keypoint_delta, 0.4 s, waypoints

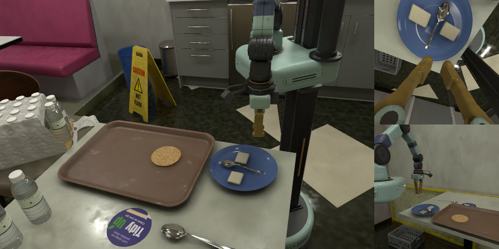R 148 455 626, 1 100 1, 19 -1 98, 17. Camera 602, -6 56 83, 99 10 0

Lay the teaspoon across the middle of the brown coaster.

R480561494490500499505501494
